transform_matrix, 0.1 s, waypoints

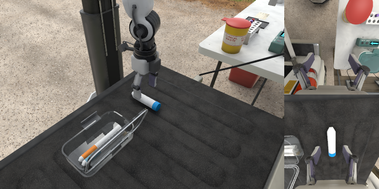R 501 -351 70, 0 0 -100, 0 100 0, 66. L 679 247 231, 0 0 -100, 0 100 0, 96. Camera 844 -769 528, -48 57 -67, 76 64 -1
right matrix: -1.000 -0.002 0.000 0.501 -0.002 1.000 0.004 -0.351 0.000 0.004 -1.000 0.070; gripper: 0.066
left matrix: -1.000 0.000 -0.002 0.679 0.000 1.000 0.001 0.247 0.002 0.001 -1.000 0.231; gripper: 0.096

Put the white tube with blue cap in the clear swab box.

right matrix: -1.000 0.000 -0.001 0.500 0.000 1.000 0.000 -0.351 0.001 0.000 -1.000 0.070
left matrix: -1.000 0.000 0.000 0.679 0.000 1.000 0.000 0.247 0.000 0.000 -1.000 0.231
